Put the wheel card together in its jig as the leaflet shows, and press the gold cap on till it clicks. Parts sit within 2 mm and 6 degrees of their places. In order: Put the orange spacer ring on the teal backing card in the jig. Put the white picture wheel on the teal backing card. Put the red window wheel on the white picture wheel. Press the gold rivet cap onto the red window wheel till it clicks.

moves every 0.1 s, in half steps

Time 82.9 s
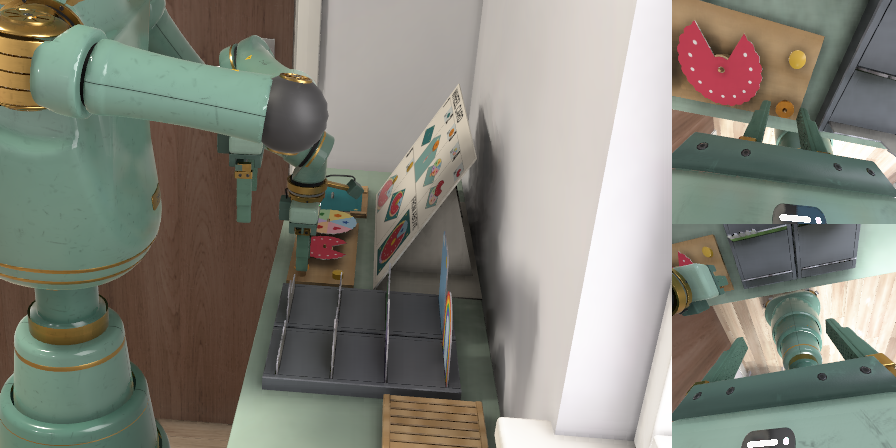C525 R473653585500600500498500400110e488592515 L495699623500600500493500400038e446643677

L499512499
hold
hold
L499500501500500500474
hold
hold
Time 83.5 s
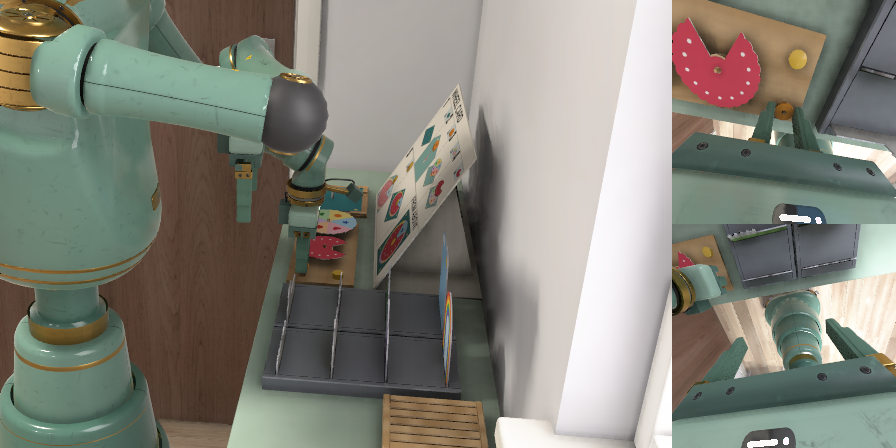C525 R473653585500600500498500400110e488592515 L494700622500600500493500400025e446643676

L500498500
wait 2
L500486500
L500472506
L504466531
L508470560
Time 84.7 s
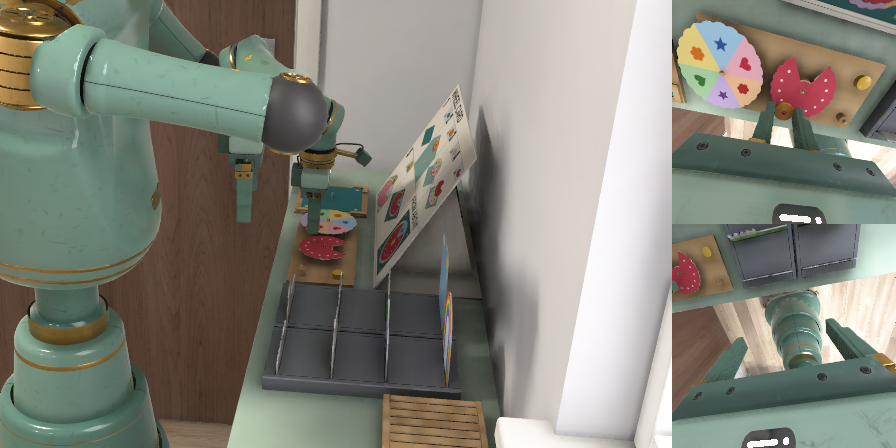C525 R473653585500600500498500400110e488592515 L499694652500600500493500400025e440633693

L517502606
L516502604
L514502606
L514500606
L514500606
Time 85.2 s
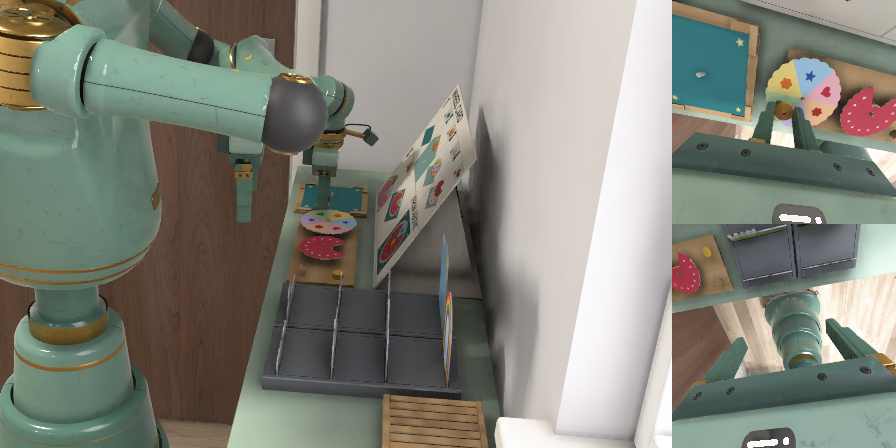C525 R472653585500600500498500400110e488592515 L504695681500600500493500400025e436626702

L516502604
L516504601500498500500
L514510590
L509518570
L505518541
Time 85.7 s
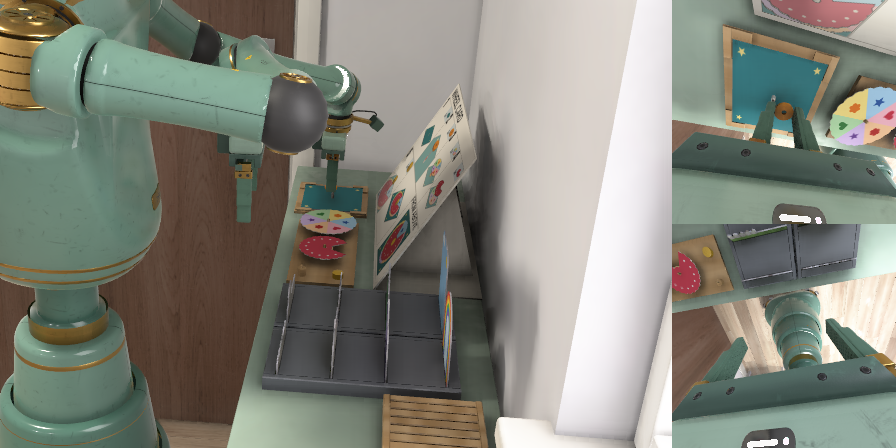C525 R473653585500600500498500400110e488592515 L508697707499600499494499400025e439624702

L503512516
hold
L499500499
hold
hold
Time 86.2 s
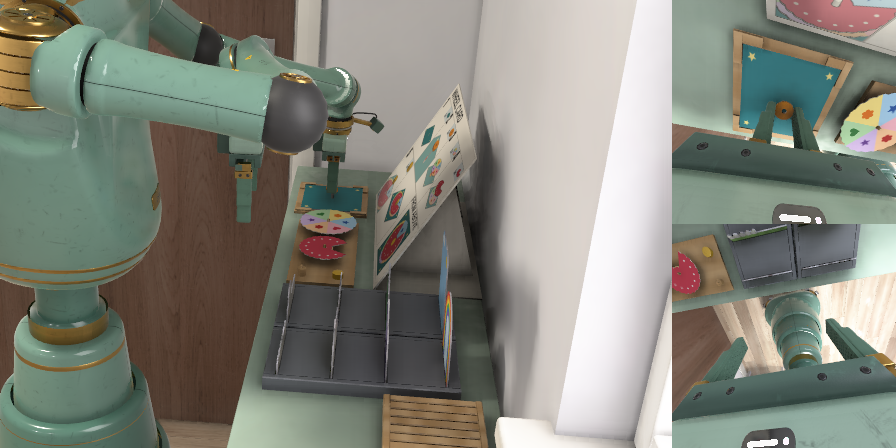C525 R473653585500600500498500400110e488592515 L509699709500600500494500400024e439624702

hold
hold
hold
hold
L501502501
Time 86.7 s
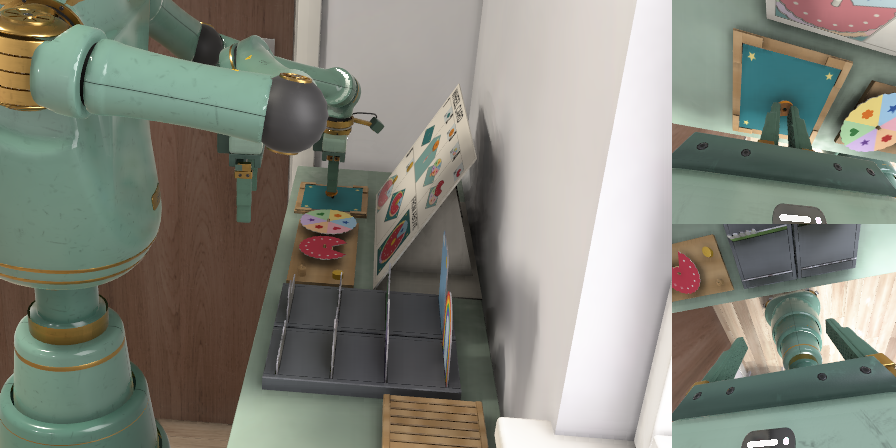C525 R473653585500600500498500400110e488592515 L509699709500600500494500400012e439624702

L504504504
hold
L501500499
hold
L499498501
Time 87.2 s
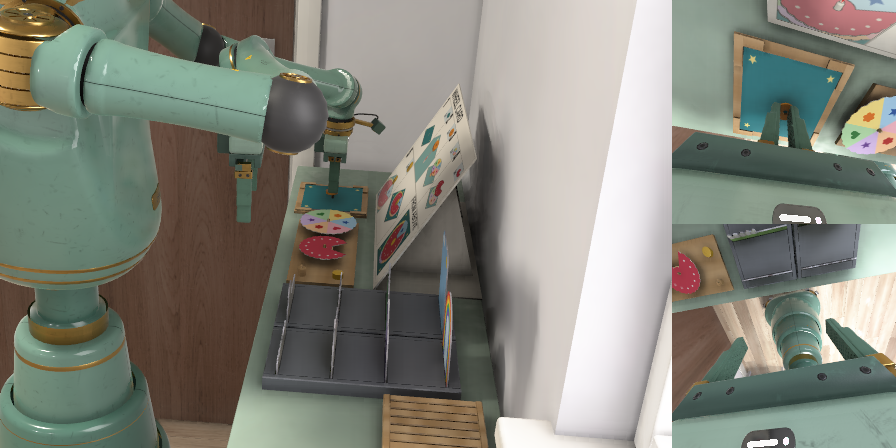C525 R473653585500600500498500400110e488592515 L510700709500600500494500400012e440624701

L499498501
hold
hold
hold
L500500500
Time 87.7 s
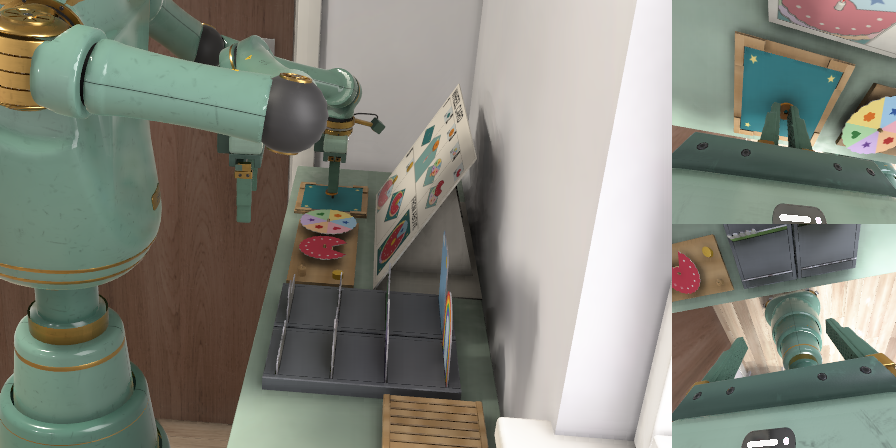C525 R473653585500600500498500400110e488592515 L510700709500600500494500400012e440624701

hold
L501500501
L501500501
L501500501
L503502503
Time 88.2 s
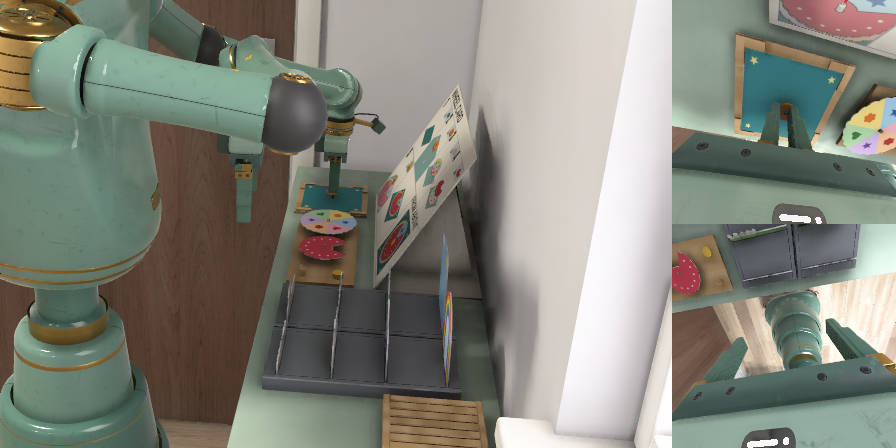C525 R472653585500600500498500400110e488592515 L510700710500600500494500400012e441624701

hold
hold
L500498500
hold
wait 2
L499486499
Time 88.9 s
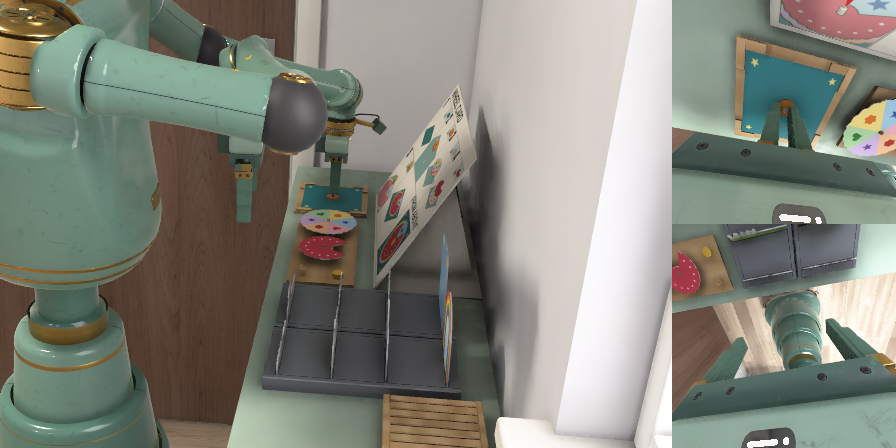C525 R473653585500600500498500400110e488592515 L510700710500600500494500400012e441625700

L497472494500500500524
L492466473
L486470448500500500540
L480482427500500500534
L478494415500500500540
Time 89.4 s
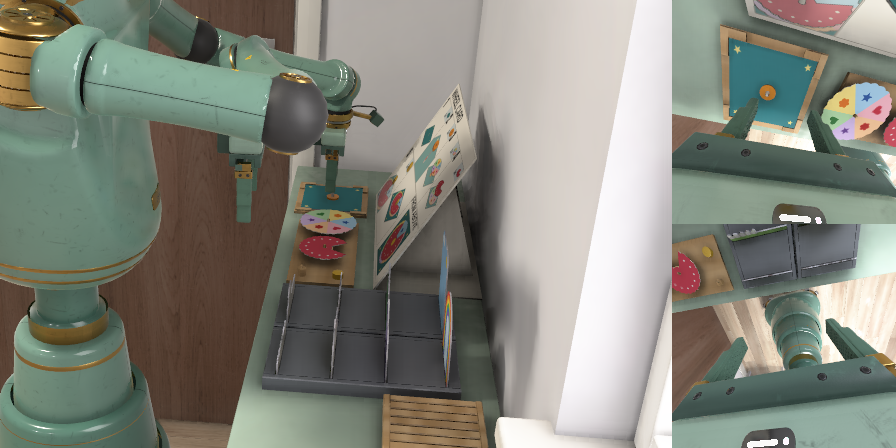C525 R473653585500600500498500400110e488592515 L507693700501600500494500400070e437622704

L474502411500502500540
L474504411
L478506415499500501500
L480508424
L483508442
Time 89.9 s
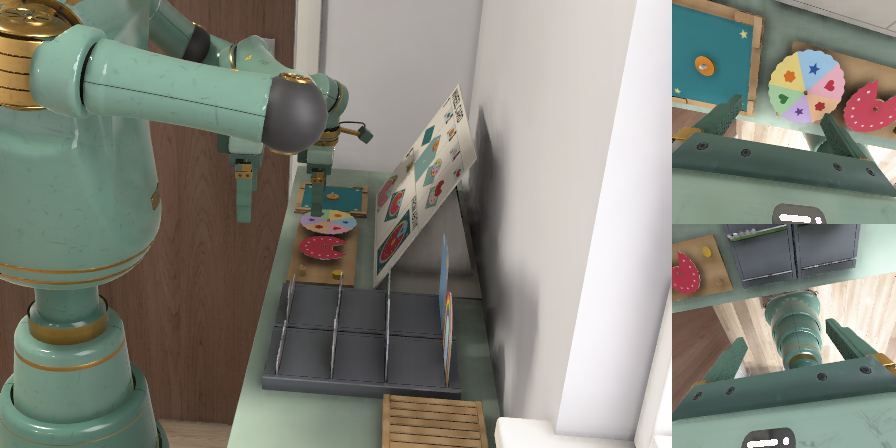C525 R473653585500600500498500400110e488592515 L501694677500600500493500400110e434625703

L488506463
L494504481
hold
hold
hold
hold
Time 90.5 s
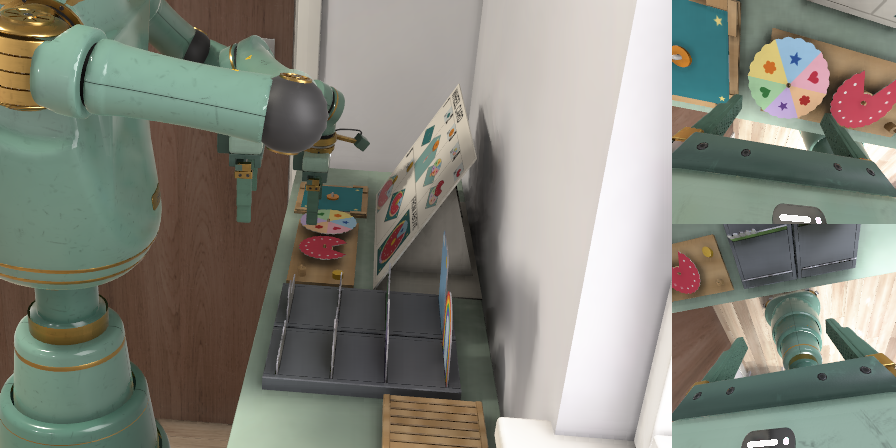C525 R473653585500600500498500400110e488592515 L499695672500600500493500400110e435626702

L503512500
L503526500
L503528500
L500522500
hold
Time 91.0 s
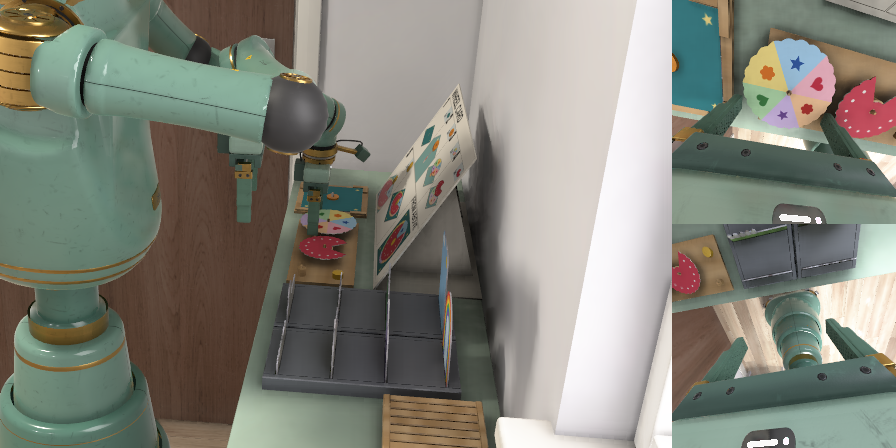C525 R473653585500600500498500400110e488592515 L500701672500600500493500400110e435629700

L500502500
L500500500
L499500499500500500476
hold
hold
L500498500
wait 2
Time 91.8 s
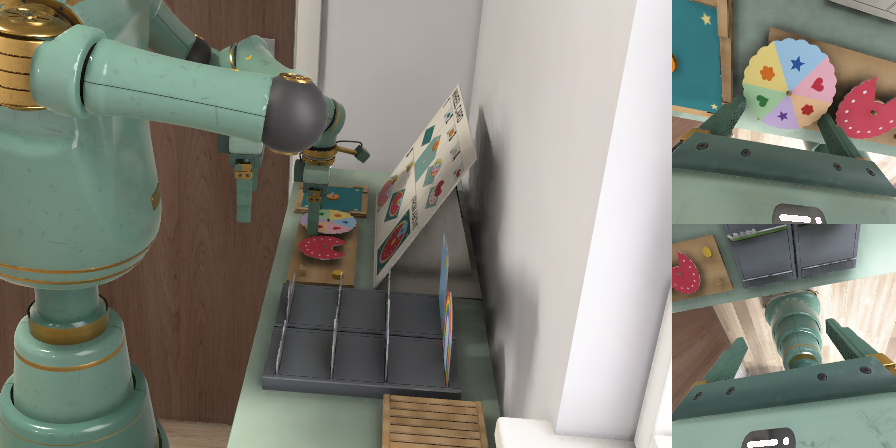C525 R473653585500600500498500400110e488592515 L500701672500600500493500400101e435629699

hold
L500486500
L500472506
L501466526
L503468551
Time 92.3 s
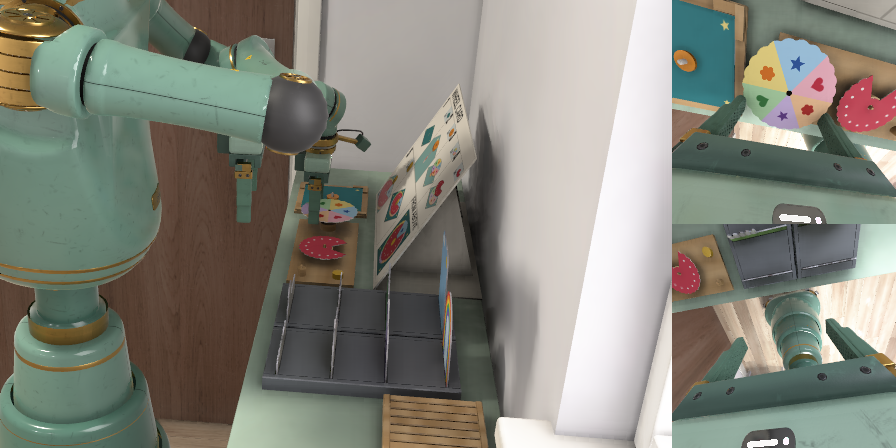C525 R473653585500600500498500400110e488592515 L500695676500600500493500400101e435626702

L504482580
L505500595
L505508601
L506508599
L504514588
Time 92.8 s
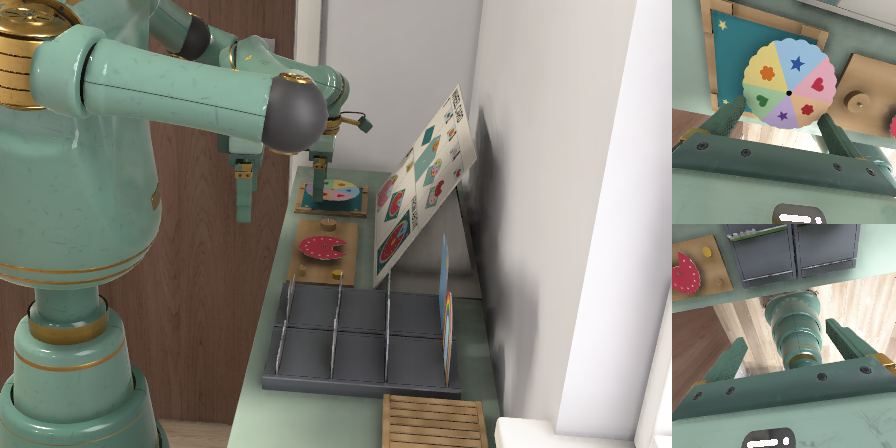C525 R473653585500600500498500400110e488592515 L502696702500600500493499400101e433621706

L503522570
L502520541
L501512516
L500504503
hold
L499500499
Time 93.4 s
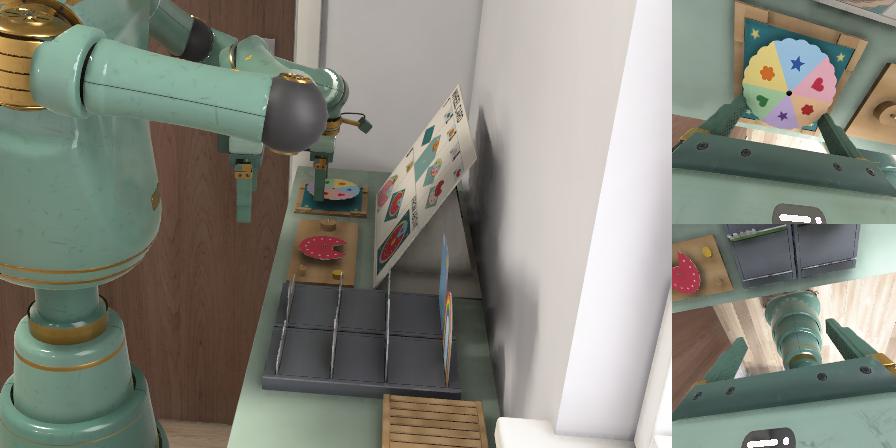C525 R473653585500600500498500400110e488592515 L503700710500600500493500400101e434622705

hold
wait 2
L499504499
L499508499
L500512500
L499512501
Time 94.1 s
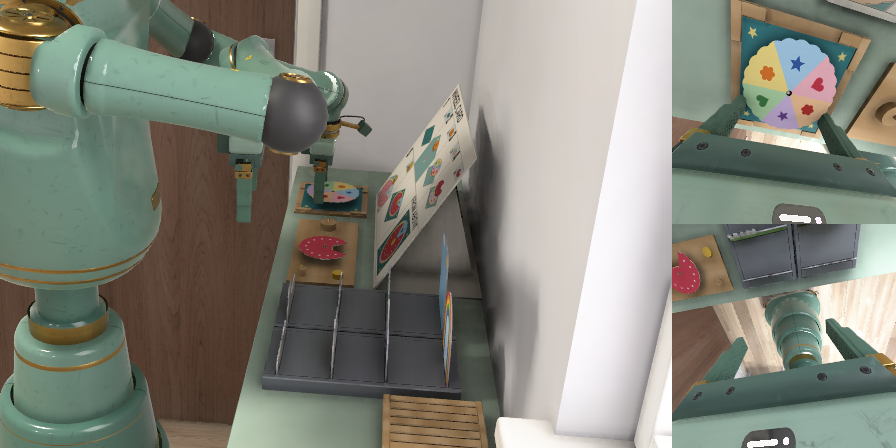C525 R473653585500600500498500400110e488592515 L503702709500600500493500400101e434623704

L500512500
L499512499
hold
hold
hold
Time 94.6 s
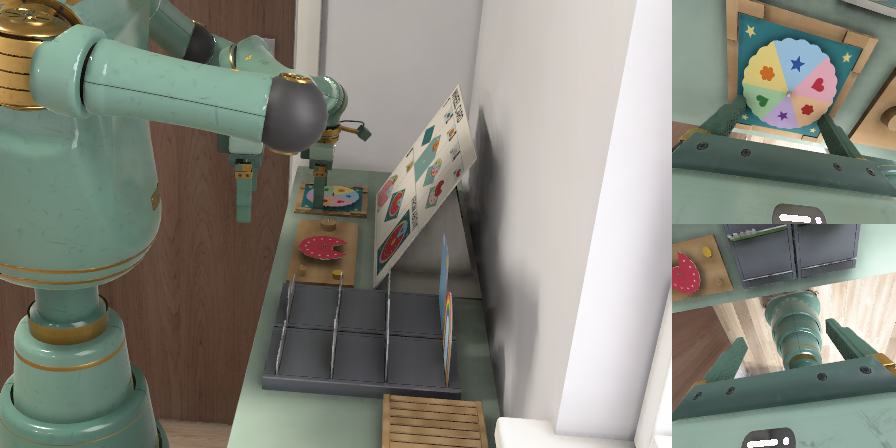C525 R472653585500600500498500400110e488592515 L503704709500600500493500400101e435624704

L500500500500500500514
hold
hold
hold
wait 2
L500482500
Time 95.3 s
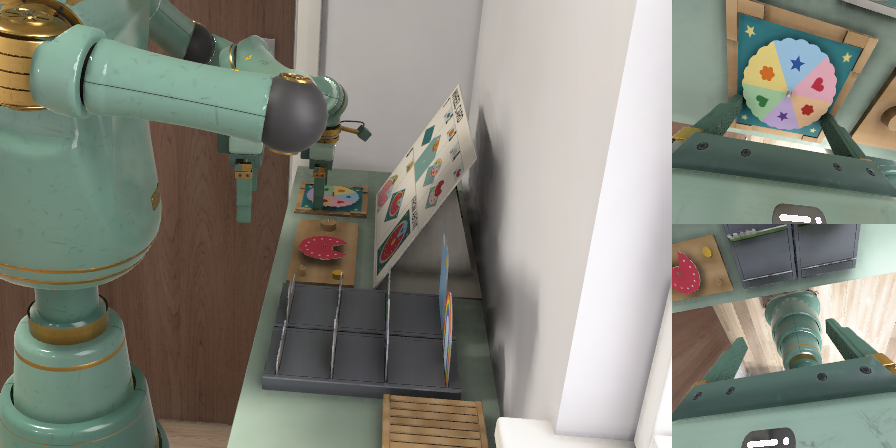C525 R472653585500600500498500400110e488592515 L503704709500600500493500400110e435624704

L500464497
L500448479
L501442456e488482514
L500462428
L502488407
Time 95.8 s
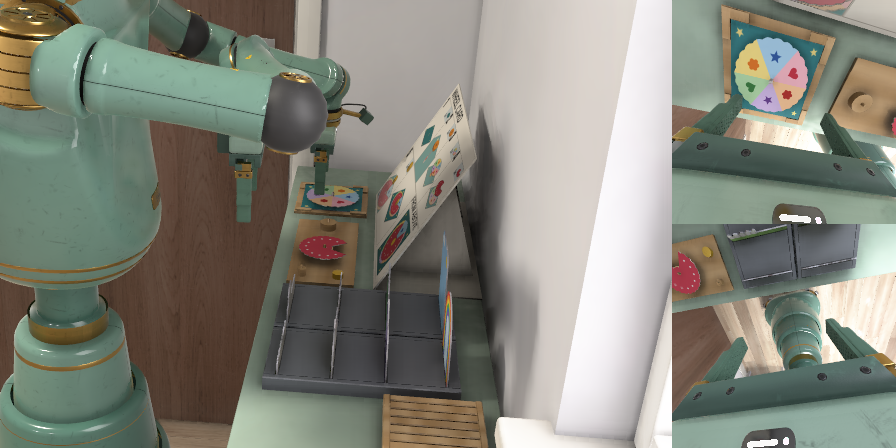C525 R472653585500600500498500400110e488592515 L503692700500600501493501400110e432620707

L504500394
L504500394
L501500394
L503500395
L504500394
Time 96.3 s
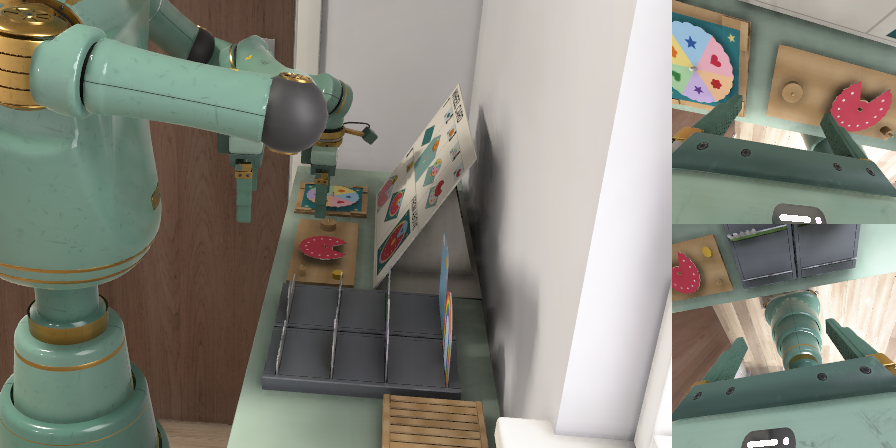C525 R472653585500600500498500400110e488592515 L503693671500600500493500400110e438626700

L504500394
L501504400
L501508408e525534453
L501508429
L503506452
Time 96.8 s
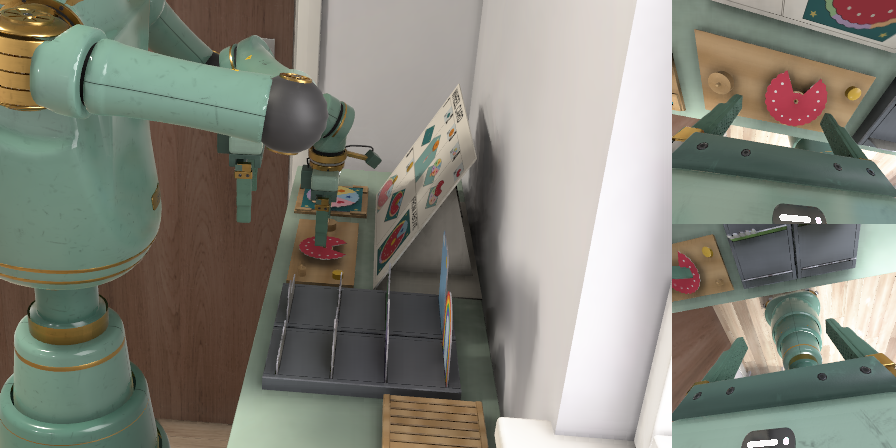C525 R473653585500600500498500400110e488592515 L503694647500600500493500400110e445635689

L500504476
hold
hold
hold
hold
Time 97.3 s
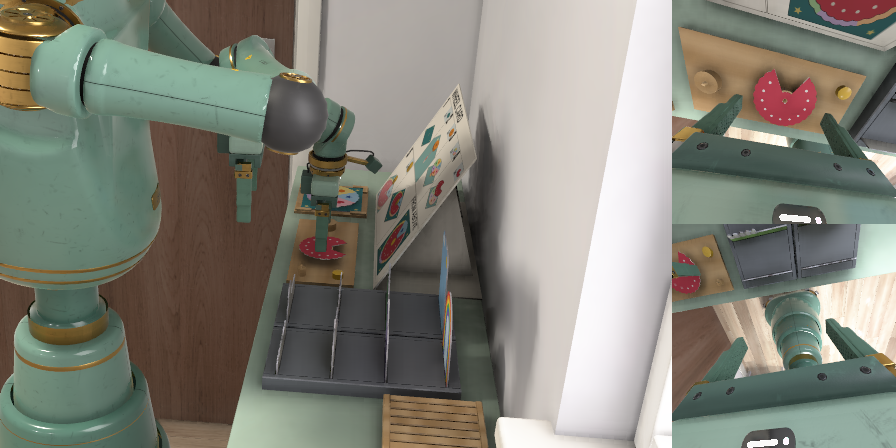C525 R473653585500600500498500400110e488592515 L503695643500600500493500400110e446636687

L504512499500500500497
L507524499
L504526499
L500520500
L500512500
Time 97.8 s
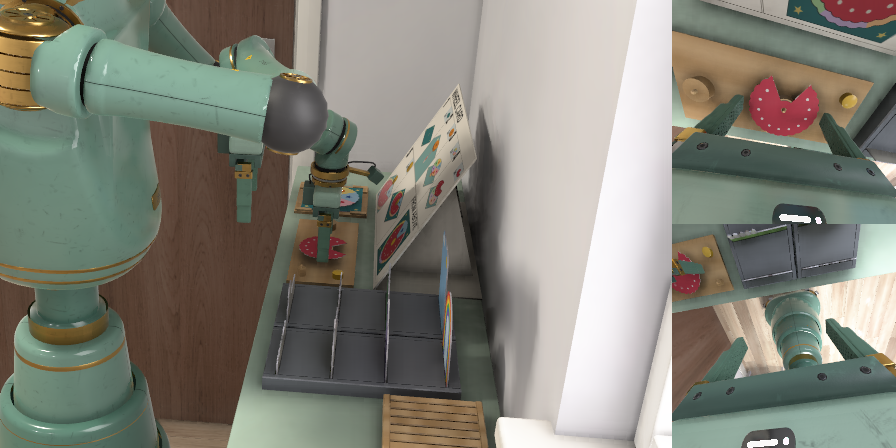C525 R473653585500600500498500400110e488592515 L504700643499600500493500400107e446637685

L500508500
hold
hold
L500498500501500499473
hold
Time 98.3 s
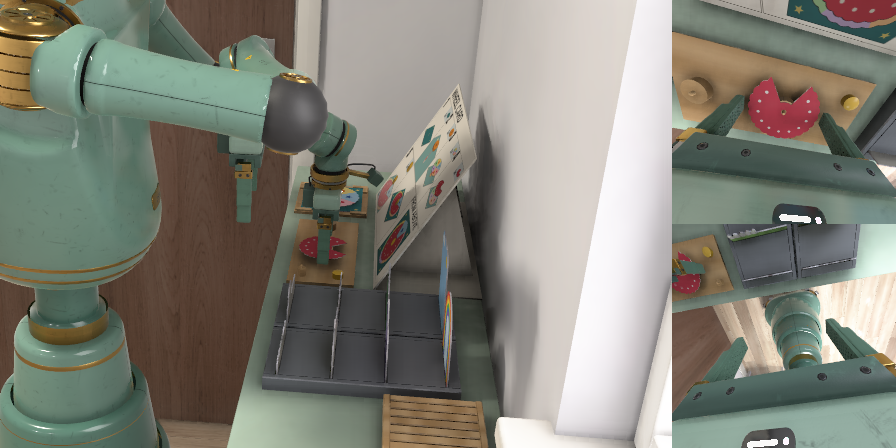C525 R473653585500600500498500400110e488592515 L505701643500600501493501400095e446638684

hold
hold
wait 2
L499488499
L498474504
L502466523
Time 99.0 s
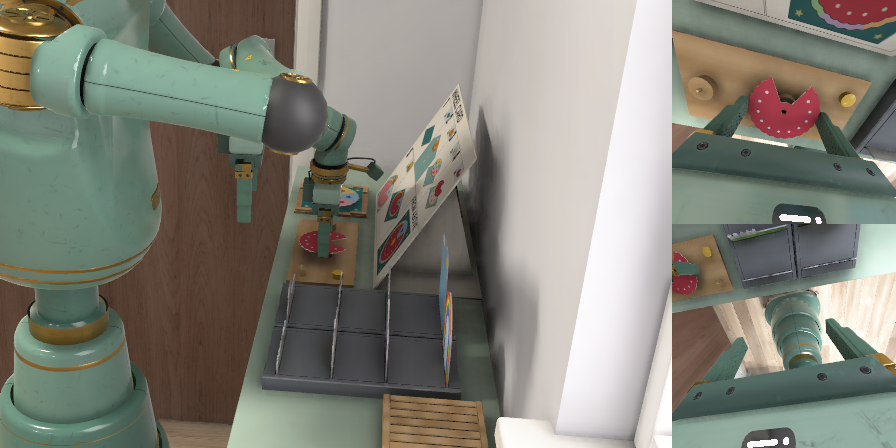C525 R473653585500600500498500400110e488592515 L505697644500600500493500400095e446637686

L502464544
L503478570
L504496588
L505504595499500501500
L506504597
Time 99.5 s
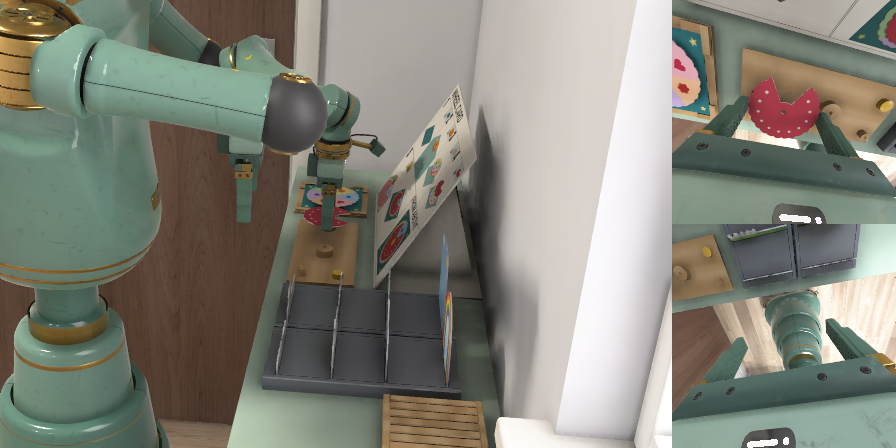C525 R473653585500600500498500400110e488592515 L506694665500600500493500400095e442630695

L505504598
L505504598
L505502598e486486518
L506502597
L505504595
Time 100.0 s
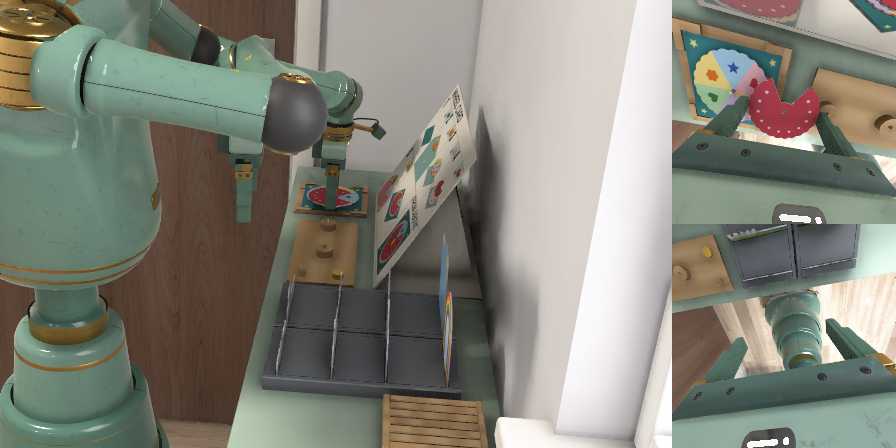C525 R473653585500600500498500400110e488592515 L509696692500600500493500400095e438625701

L504504594
L504512580
L504520561
L502518536
L501510516
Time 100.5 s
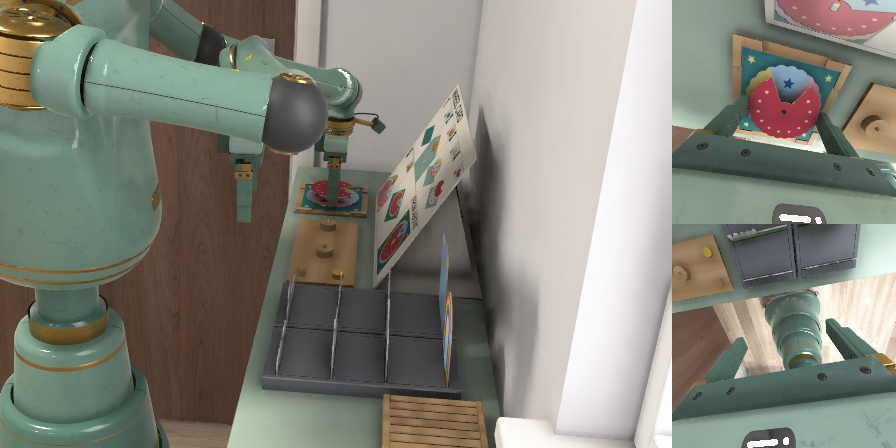C525 R473653585500600500498500400110e488592515 L510699709500600500493500400095e440624701

L500504503
hold
hold
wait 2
L499502499
L499506499
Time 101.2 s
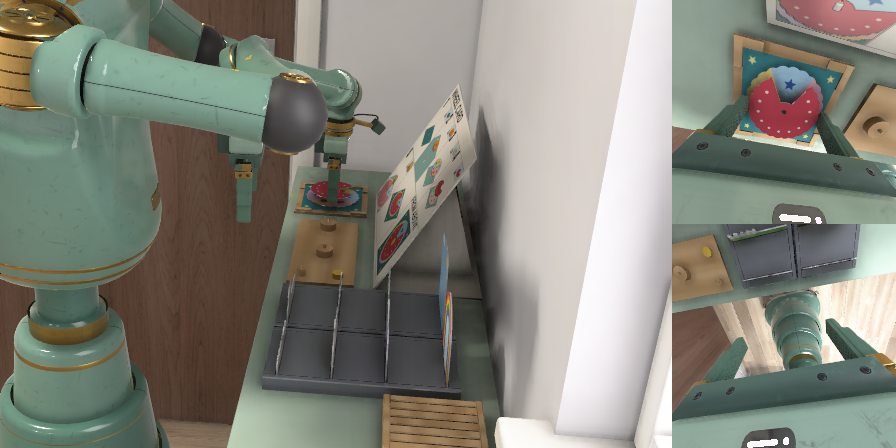C525 R473653585500600500498500400110e488592515 L510700709500600500493500400095e441624701

L500512500
L500514500
L500508500
hold
hold
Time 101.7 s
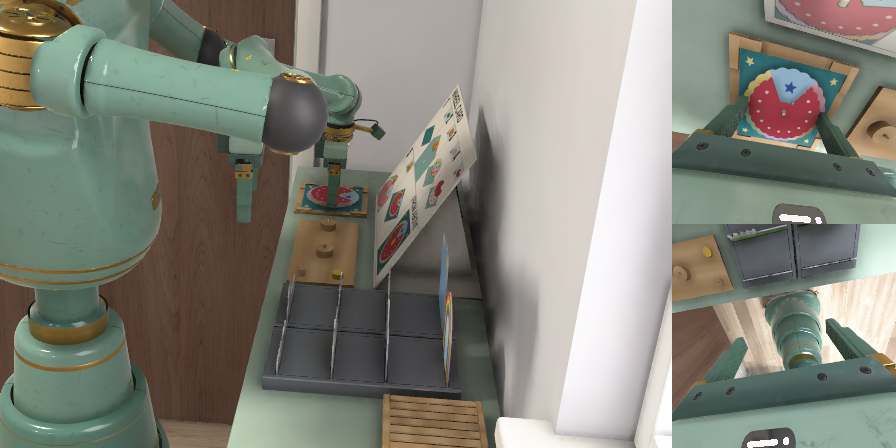C525 R473653585500600500498500400110e488592515 L510703709500600500493500400095e441626700

hold
hold
L499500499500500500514
L499500499500500500510
hold
hold
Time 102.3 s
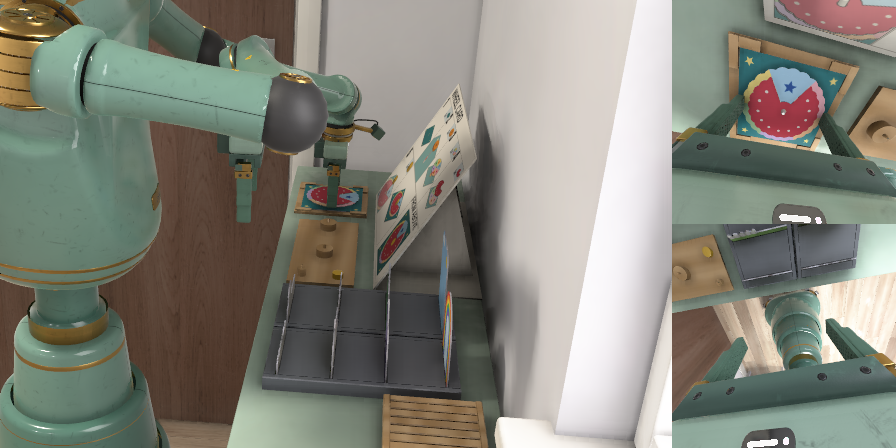C525 R473653585500600500498500400110e488592515 L510703709500600500493500400105e441626700

hold
hold
L500482500
L500464497500500500495
L500454476
L500456446500500500490
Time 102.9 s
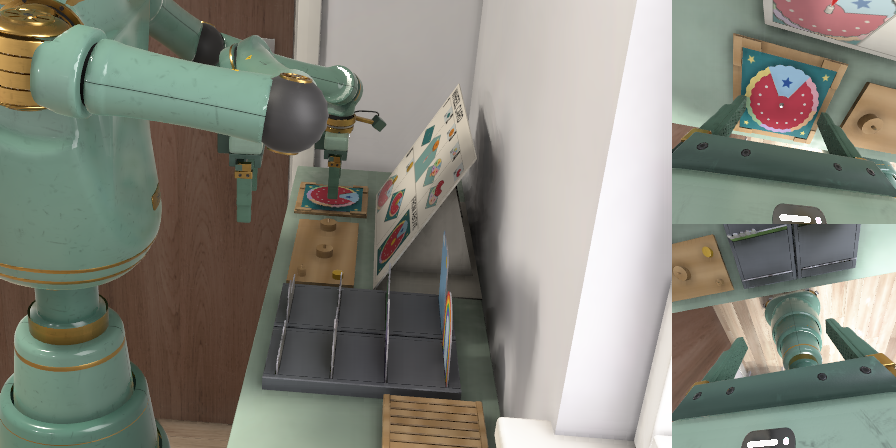C525 R473653585500600500498500400110e488592515 L510696707500600500493500400100e440623702

L500472422
L501492405499500501491
L501500400
L501500397500500500491
L503500398
